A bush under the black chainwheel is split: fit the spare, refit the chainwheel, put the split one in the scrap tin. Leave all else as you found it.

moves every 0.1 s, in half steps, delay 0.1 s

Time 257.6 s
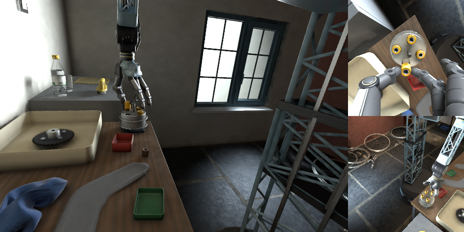C521 R453559450500600500594500465022t500476675i530595676m500522678r470595676e479393392

hold
hold
hold
hold
R502510499
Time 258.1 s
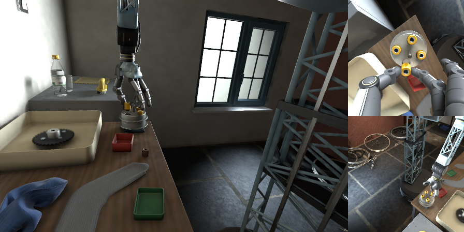C521 R453559450500600500594501465022t500476675i530595676m500522678r470595676e479393392

R502522499
R500530500
R500532500
R502528499
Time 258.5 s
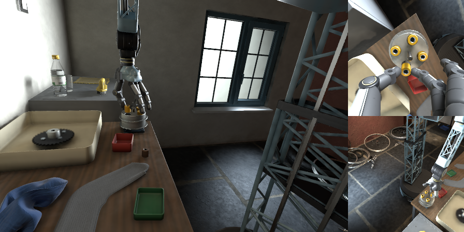C521 R452564450500600500594500465022t500476675i530595676m500522678r470595676e478396393

R502522499
R500518500
R500516500
hold
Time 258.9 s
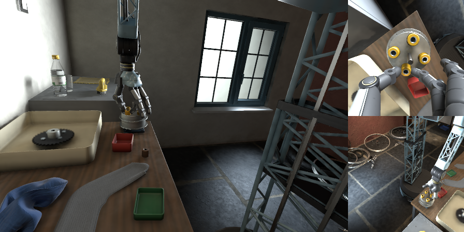C521 R453570450500600500594500465022t500476675i530595676m500522678r470595676e478401394

hold
hold
hold
R500500500t500505498m500491497
Rt500502499m500497499
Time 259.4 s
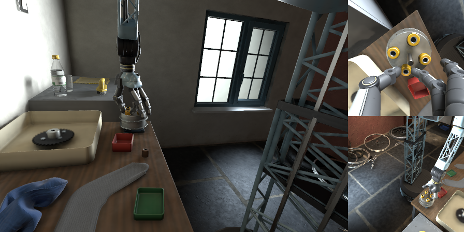C521 R453570450500600500594501465022t500476675i530595676m500522678r470595676e478402395

Rt500499500m500501500
hold
Rt500499500m500501500
Rt500499500
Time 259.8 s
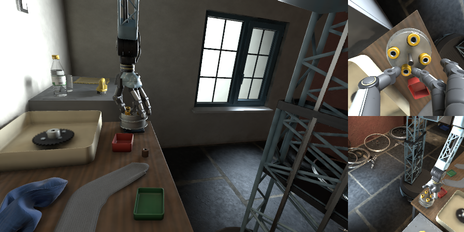C521 R453570450500600500594501465025t500475675i530595676m500523678r470595676e478402395

Rt500497500m500503500
hold
Ri500507497r500507497
Rt500498500i500518490r500518490
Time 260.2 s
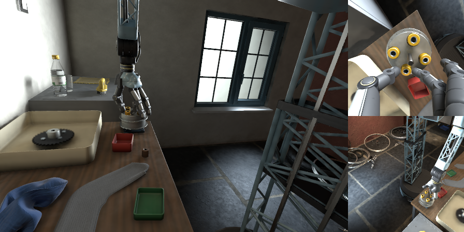C521 R453570450500600500594501465030t500473676i530595676m500526678r470595676e478402395

R500498500t500498500i500520488m500502500r500520488
R500486500t500497500i500518488m500502500r500518488
R499470498i500512491m500502500r500512491
R494442497i500509493r500509493
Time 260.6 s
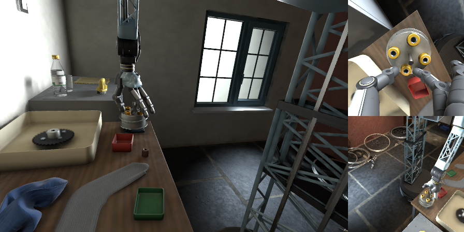C521 R453569450500600500594500465034t500470676i530615665m500528678r470615665e478401394

R482424490499496498500t500498500m500502500
R453428472499492498500t500495500i500503497m500505500
R423448452500488500500t500492500m500508500r500502499
R401472442500486500500t500491500i500501499m500509500
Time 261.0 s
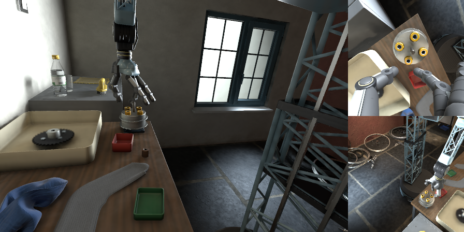C521 R448555447500600500595500468040t500467676i530624658m500530678r470623658e478391388

R393492438499484498500
R392502436500482500500
R390502435500482500500
R391502437500482500500r500502498
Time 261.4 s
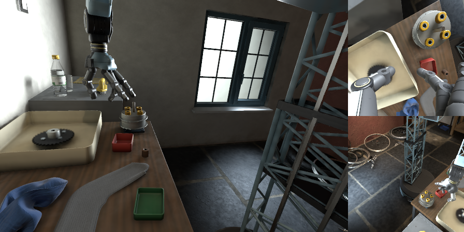C521 R426552435500600500598500479056t500459676i530625657m500539678r470623658e474396374

R392504439501482502500
R392514439499482503500
R397524440499484503500
R415542450501486502500
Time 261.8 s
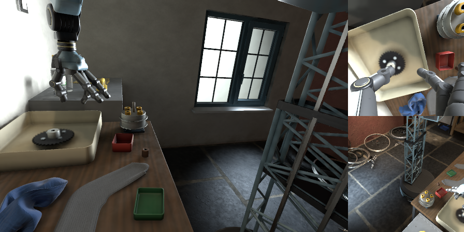C521 R402553421501600500600499493057t500459676i530625657m500539678r470623659e471409366

R436554463499490503500
R464558479499494503500
R482552492499496503500
R495538499
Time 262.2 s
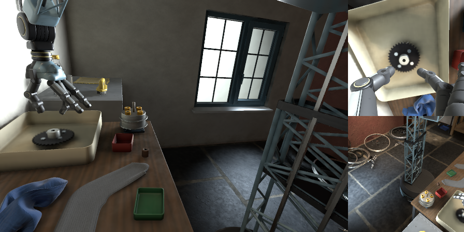C521 R388563413501600500600499501057t500459676i530625657m500539678r470623659e470427366

R498524501
R500510500
hold
R500500500
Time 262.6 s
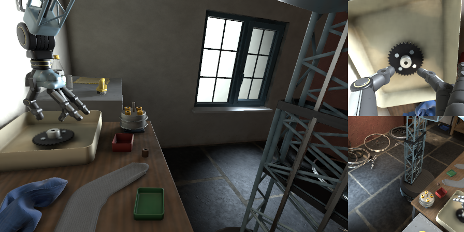C521 R387569412501600500600499501057t500459676i530625657m500539678r470623659e471433368

hold
R501502502
R502510499
R502522499t500501500m500498500r500502498
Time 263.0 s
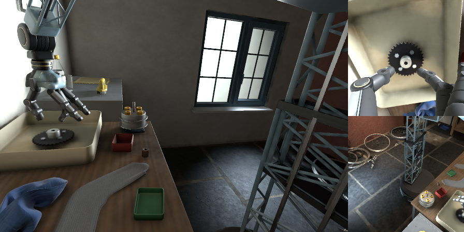C521 R387569412500600500600500501057t500459676i530625657m500539678r470623659e471433368

R500540500t500505500m500495500
R498552501
R502554499i500499501m500494499r500502498
R500544500t500511498i500494505m500484496r500499501
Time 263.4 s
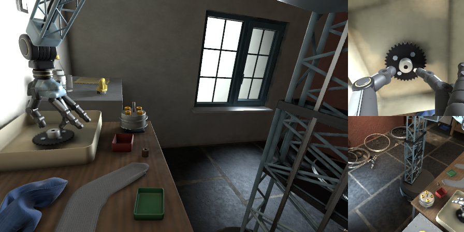C521 R387578412501600500600499502049t500462676i530625657m500535678r470622659e472442370

R500530500t500502500i500501500m500498500r500503497
R500522500t500504500m500499501
Rt500504500i500502499m500495500r500503497
R502504499t500515496i500495504m500476493r500499500
